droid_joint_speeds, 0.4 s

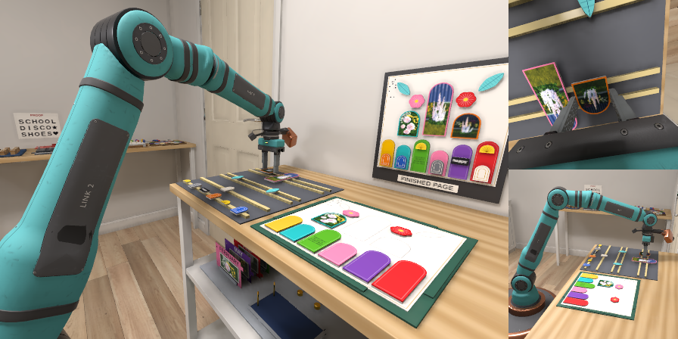R joints 18 21 86 0 73 17, 816 -240 33, 0 0 -100, 57 82 0, 57. Base. Camera -111 -457 249, 93 29 -23, 30 -96 1

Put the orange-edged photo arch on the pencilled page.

[0.24, -0.19, 0.23, 0.00, -0.03, -0.24, 0.52, 0.000, 0.000, 0.000]
